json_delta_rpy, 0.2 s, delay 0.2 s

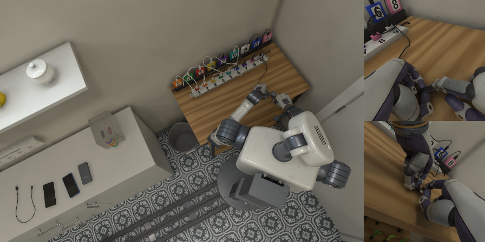R 488 50 824, 28 21 -94, 69 64 34, 0, tips 33 78 94, 29 106 123, 6 40 64, -10 37 59, -22 37 54. L 518 121 816, 15 -42 -90, -95 -32 0, 1, tips 18 -34 106, 18 -58 108, 7 -43 66, -10 -40 59, -21 -40 53. Base. Camera -222 175 2256, 23 25 -94, 42 -90 -13

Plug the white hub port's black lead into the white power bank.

{"right": {"position": {"x": -12.7, "y": -28.9, "z": 9.0}, "index": {"index_x": -0.1, "index_y": 1.1, "index_z": 0.0}}, "left": {"position": {"x": 0.3, "y": -0.4, "z": 8.8}, "grip": 0.00, "thumb": {"thumb_x": -0.2, "thumb_y": 1.2, "thumb_z": 0.5}, "index": {"index_x": -0.1, "index_y": -1.2, "index_z": 0.4}, "middle": {"middle_x": 0.0, "middle_y": -0.5, "middle_z": -1.6}, "ring": {"ring_x": -0.9, "ring_y": -1.1, "ring_z": -1.0}, "little": {"little_x": -0.3, "little_y": -0.7, "little_z": -1.3}}}
